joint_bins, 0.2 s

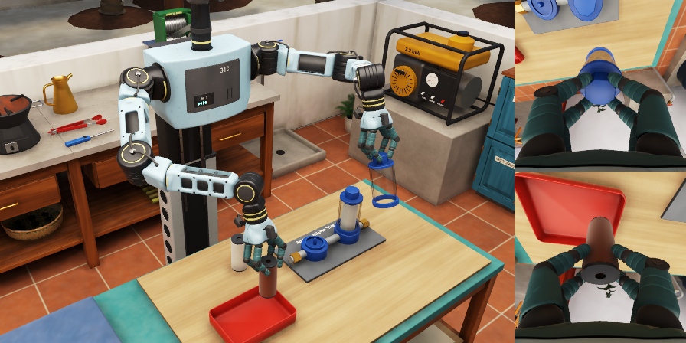R joints 64 29 -69 74 -124 75 123, 621 -154 174, 31 6 -95, -16 99 1, 24, tips 20 -19 129, 19 21 130, -19 22 130, -19 -21 130. L joints 86 46 -71 87 -107 91 119, 599 252 363, 33 1 -95, 14 99 6, 18, tips 19 17 130, 19 -18 130, -19 -17 130, -19 17 130. Torso joints 808. Base. Camera 1387 -754 1065, -69 50 -53, 58 81 1

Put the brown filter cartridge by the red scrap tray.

128 130 129 122 128 126 127 21 128 128 128 128 129 127 128 128 128 128 128 128 128 128 128 128 128 128 128 8 128 128 128 128 128 129 128 128 128 128 128 129 128 128 128 128
